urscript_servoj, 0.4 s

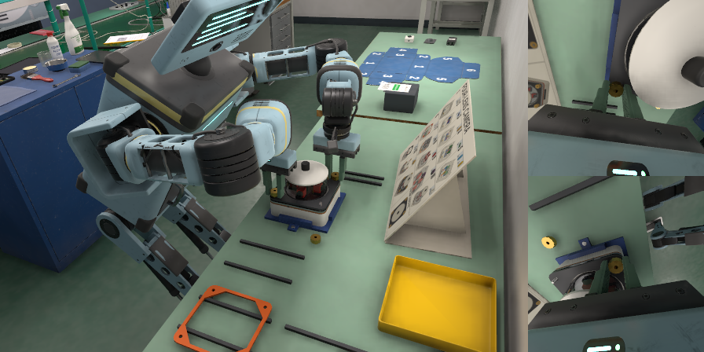R joints 139 23 -101 129 -81 77 22, 341 -56 80, 0 0 -100, -99 15 0, 24. L joints 128 23 -94 104 95 -87 -17, 475 58 81, 0 0 -100, -99 13 0, 24. Torso joints 336. Base. Camera 668 -869 700, -33 77 -55, 93 35 -7
servoj([2.4189, 0.3985, -1.7679, 2.2502, -1.4089, 1.3435, 0.3886]) # right
rq_move(200) # right
servoj([2.2356, 0.4073, -1.6343, 1.8085, 1.6633, -1.5234, -0.3031]) # left
rq_move(200) # left
set_torso([0.336])
set_base([0.000, 0.000, 0.0000])

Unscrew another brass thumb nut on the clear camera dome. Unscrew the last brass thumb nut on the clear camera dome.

servoj([2.3753, 0.4032, -1.7278, 2.2508, -1.4279, 1.3856, -0.5458]) # right
rq_move(255) # right
servoj([2.2670, 0.4038, -1.6725, 1.8064, 1.6898, -1.4970, 0.6443]) # left
rq_move(254) # left
